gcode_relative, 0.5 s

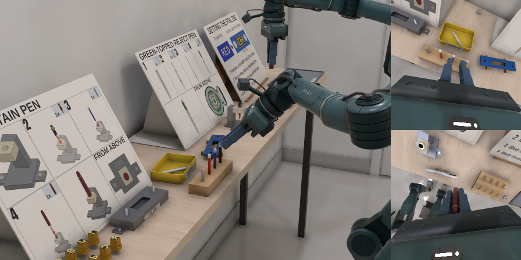R 512 -216 189, 0 0 -100, 49 -87 0, 15. L 502 295 96, 71 10 -70, 13 -99 0, 18. Camera 145 1498 579, 32 -88 -34, -94 -34 0

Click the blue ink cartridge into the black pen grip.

T1 G91 G1 X0.0 Y0.0 Z0.0 A0.0 B0.0 C0.0 S13.7
T2 G91 G1 X7.9 Y4.0 Z-10.8
